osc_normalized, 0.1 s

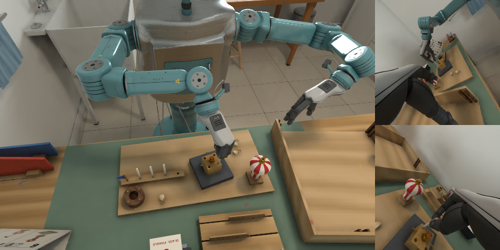R 605 23 124, 8 3 -100, 96 25 9, 0, tips 15 38 124, 16 55 126, 6 45 65. L 509 313 133, 8 -25 -97, -33 91 -26, 96, tips 15 12 123, 21 -106 124, 4 -106 125. Base. Camera 942 -124 668, -64 10 -76, 16 99 -1

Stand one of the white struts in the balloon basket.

[0.000, 0.000, -0.007, 0.000, 0.000, 0.000, 1.00, 0.000, 0.000, 0.000, 0.000, 0.000, 0.000, 0.000, 0.000, 0.000, 0.000, 0.000, 0.000, 0.000, 0.000, 0.000, -1.00, 0.000, 0.000, 0.000, 0.000, 0.000, 0.000, 0.000, 0.000, 0.000, 0.000, 0.000, 0.000]
